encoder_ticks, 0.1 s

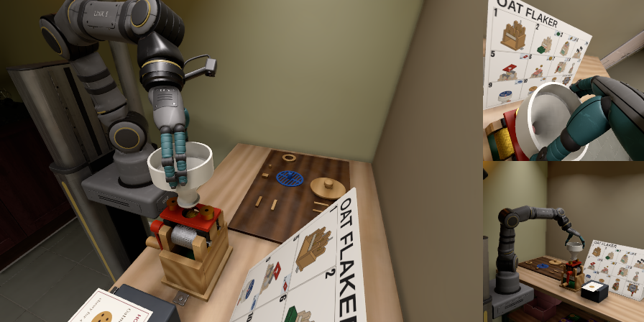R joints -37 -17 -51 105 -43 62 58, 400 -212 269, 2 1 -100, 49 -87 0, 81, tips 14 -15 101, 18 93 102, 3 91 105. Torso joints 528. Base. Camera 602 -468 453, -31 80 -51, 94 35 -2
1630,1855,1467,3242,1558,2758,2703,81,14,-15,101,18,93,102,3,91,105,528,0,0,2048

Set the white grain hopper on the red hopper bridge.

1632,1856,1468,3246,1555,2754,2706,80,11,-6,103,17,79,106,4,78,107,528,0,0,2048
